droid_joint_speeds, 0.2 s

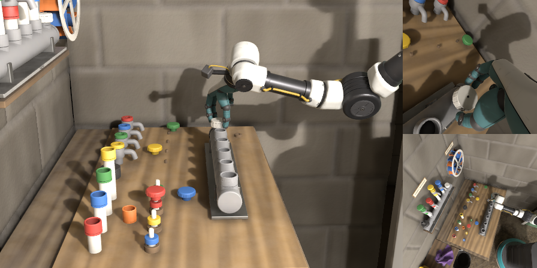R joints 27 34 78 -2 -90 63, 484 -568 104, -1 0 -100, 28 -96 0, 51, tips 15 13 124, 24 79 125, 6 80 125, -10 40 66, -22 39 59. Torso joints 357. Base. Camera 829 784 552, -20 -92 -33, -98 21 0

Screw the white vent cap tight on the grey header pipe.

[-0.65, 0.69, 0.54, 1.38, 0.94, -1.27, 0.47, 0.000, 0.000, 0.000, 0.000, 0.000, 0.000, 0.000, 0.000, 0.000, 0.000, 0.000, 0.000, 0.000, 0.000, 0.000, 0.000, 0.000, 0.000, 0.00]
